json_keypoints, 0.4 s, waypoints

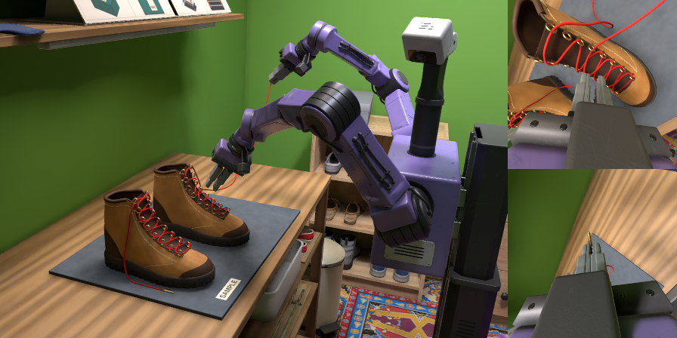R 524 -280 404, 73 -14 -67, -61 -58 -55, 3. L 565 99 173, 55 0 -84, -76 -41 -50, 12. Base. Camera 58 1267 671, 30 -89 -34, -94 -33 4
{"right": {"points": [436.3, -263.3, 484.5, 530.9, -273.3, 410.5, 516.8, -286.6, 397.9]}, "left": {"points": [499.9, 99.5, 273.4, 553.2, 92.9, 164.9, 577.7, 106.1, 180.9]}, "base": [0.0, 0.0, 0.000]}

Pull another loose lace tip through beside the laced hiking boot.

{"right": {"points": [509.8, -184.3, 416.1, 575.7, -182.7, 315.4, 567.1, -200.4, 311.5]}, "left": {"points": [519.2, 165.3, 296.2, 553.5, 127.4, 186.4, 566.4, 156.8, 185.0]}}
